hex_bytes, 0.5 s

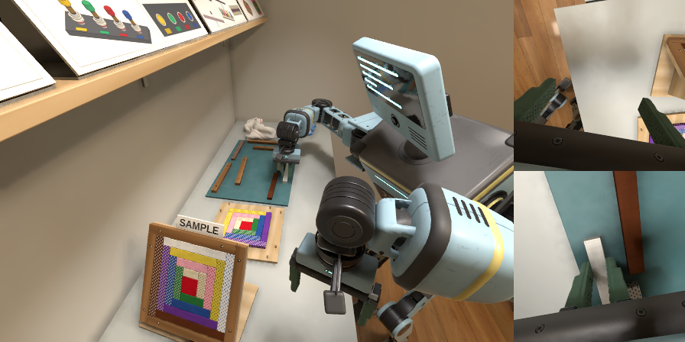R 108 638 940, 0 100 0, -98 0 21, 19. L 110 440 256, 0 100 1, -86 0 51, 110. Base. Camera 666, -2 55 84, 100 3 0

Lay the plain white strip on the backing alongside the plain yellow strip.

85F82E5D6800800800E21800800800800800800000800800800
